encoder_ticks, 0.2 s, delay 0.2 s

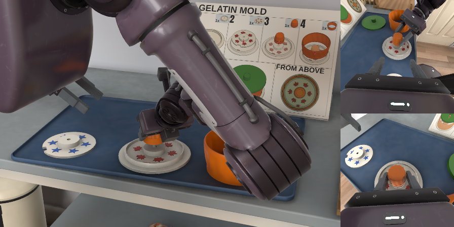R joints 3 42 -39 112 -29 -28 -143, 436 -40 66, 46 58 -67, 78 -62 0, 51. L joints 60 73 -95 119 -22 10 -131, 399 110 132, 19 -76 -62, -97 -25 0, 72. Torso joints 738. Base. Camera -477 -595 599, 79 45 -41, 48 -88 -2
2086,2522,1600,3325,1723,1734,422,51,2728,2878,964,3397,1797,2162,560,72,738,0,0,2048

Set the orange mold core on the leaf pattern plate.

2085,2513,1589,3302,1740,1743,402,41,2728,2877,964,3395,1796,2163,560,72,737,0,0,2048
